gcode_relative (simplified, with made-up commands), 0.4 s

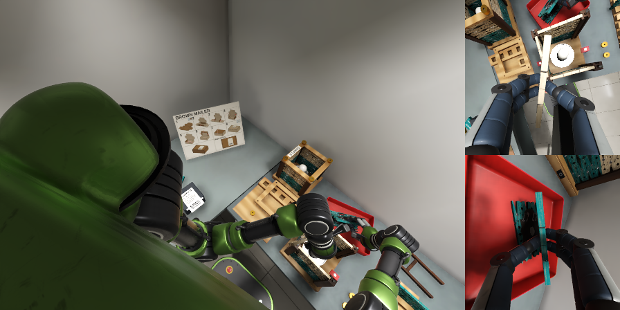R 643 -212 85, 52 50 -70, 63 32 70, 1, tips 0 -9 144, 12 10 146, -12 10 146. L 363 -61 331, 35 1 -94, -48 -86 -19, 2, tips 0 9 144, 12 -9 146, -12 -9 146. Base. Camera 88 46 993, 44 38 -82, 66 -76 0

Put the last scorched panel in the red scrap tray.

T1 G91 G1 X-0.4 Y-0.6 Z-25.0 A0.0 B0.0 C0.0 S0.0
T2 G91 G1 X0.0 Y0.0 Z0.0 A0.0 B0.0 C0.0 S0.0
